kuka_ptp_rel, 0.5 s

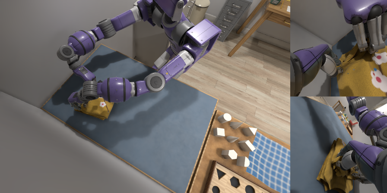R joints 110 16 -54 45 102 -87 -99, 652 -45 69, 24 24 -94, -46 88 11, 2, tips 13 45 122, 22 60 126, 4 64 124, -13 56 122. L joints 115 10 -65 44 70 -57 -26, 753 29 70, 20 11 -97, -63 78 -4, 2, tips 15 -31 124, 21 -48 125, 4 -48 126, -13 -47 122. Torso joints 286. Base. Camera 636 436 785, -27 -30 -92, -80 60 3

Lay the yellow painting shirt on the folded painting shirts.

R: PTP_REL {A1 0.71, A2 -0.83, A3 0.26, A4 -4.25, A5 0.27, A6 -1.91, A7 -3.92}
R: GRIP(0.0)
L: PTP_REL {A1 -0.08, A2 -0.95, A3 -0.52, A4 -0.38, A5 -1.38, A6 0.46, A7 2.39}
L: GRIP(0.0)
